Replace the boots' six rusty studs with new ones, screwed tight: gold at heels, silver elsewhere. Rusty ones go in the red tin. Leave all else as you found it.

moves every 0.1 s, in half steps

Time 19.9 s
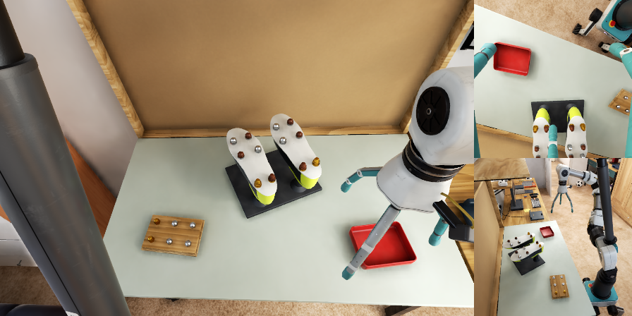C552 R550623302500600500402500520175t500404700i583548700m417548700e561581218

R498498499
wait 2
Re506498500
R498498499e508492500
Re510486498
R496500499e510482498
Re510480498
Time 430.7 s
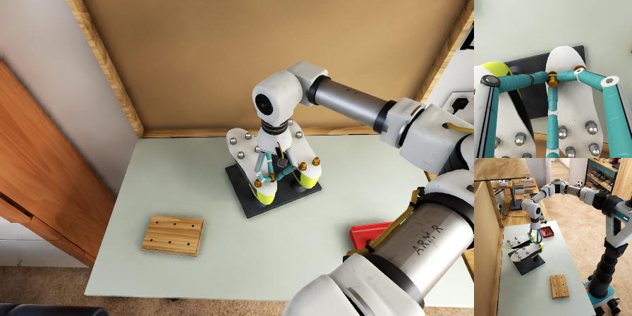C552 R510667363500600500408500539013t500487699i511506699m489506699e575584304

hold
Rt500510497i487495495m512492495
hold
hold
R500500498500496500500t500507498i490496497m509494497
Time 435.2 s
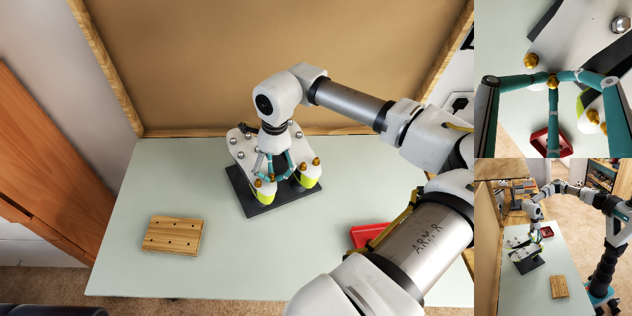C552 R510668363500600500586500551013t500487699i511506699m489507699e575584304

R499498496502648500500e501498498
R499498496500648500500
R500498498500648500500
R498498499500648500500
R498498499500648500500
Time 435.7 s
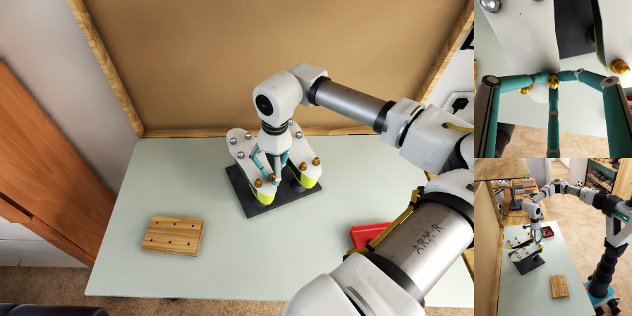C552 R510668363500600500590500455013t500487699i512506699m489508699e575584304

R497498497500648500500
R497498497500646500500e500498500
R497498497500646500500
R497498497500646500500t500507498i488496496m510492496
R497498497500648500500t500506498i490497496m508493496
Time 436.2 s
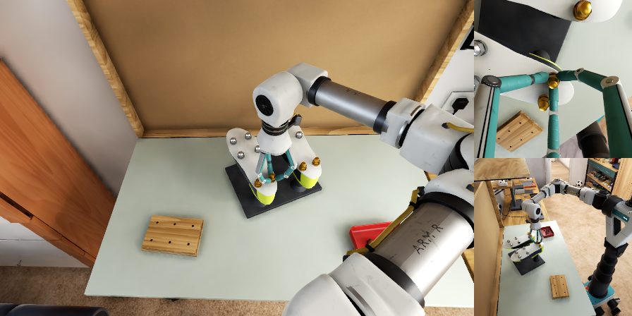C552 R510668363500600500512500401013t500487699i512506699m489507699e575584304

R497498497500648500500t500507498i488496496m509492496
R498498499500648500500t500508497i487496495m511491495e500498500
R498498499500648500500t500510497i485495495m512491495
R498496499500648500500
R498496499500648500500i486495495
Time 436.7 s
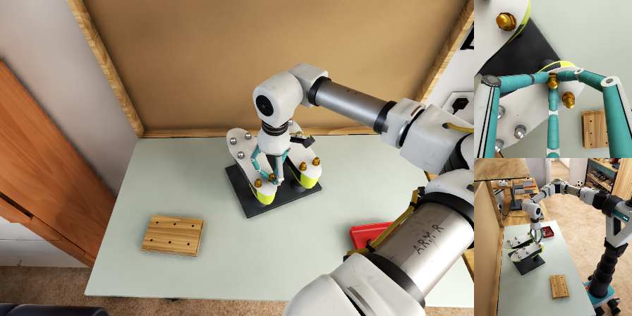C552 R510668363500600500423500436013t500487699i511506699m489507699e575584304

R498498499500648500500
R498498499500648500500e500500500
R497498497500648500500
R498498499500640500500
R498498499500602500500
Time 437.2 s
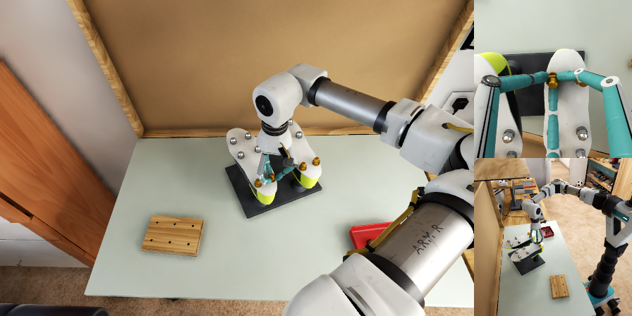C552 R510668363500600500404500528013t500487699i511506699m489507699e575584304

R498498499500560500500t500509497i488496496m511492496
Ri487496495m511492495
Rt500506498i490498497m508494497
Rt500507498m509494497
Rt501508497i489496496m510493496
Rt500505498i493498498m506496498
R498498499500496500500t500502499i498499499m502499499
